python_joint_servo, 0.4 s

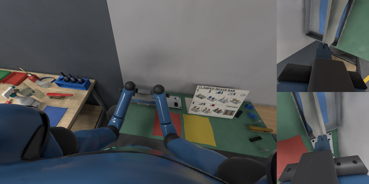R joints -20 15 99 -9 -89 -72, 588 -68 1034, 44 0 -90, 90 0 44, 2. L joints -12 13 102 -5 -89 -80, 589 128 1033, 44 0 -90, -90 1 -44, 2. Torso joints 815. Base. Head 9 54. Camera 103 11 1731, 57 9 -81, 15 -99 0
right.servo_j([-0.346, 0.264, 1.726, -0.152, -1.558, -1.255])
right.gripper.move(0.002)
left.servo_j([-0.209, 0.223, 1.783, -0.088, -1.562, -1.391])
left.gripper.move(0.002)
torso.move(0.815)
base.move(0.000, 0.000, 0.000)
head.move(0.150, 0.950)

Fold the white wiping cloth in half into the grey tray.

right.servo_j([-0.319, 0.361, 1.554, -0.160, -1.427, -1.260])
right.gripper.move(0.001)
left.servo_j([-0.188, 0.322, 1.613, -0.082, -1.435, -1.402])
left.gripper.move(0.000)
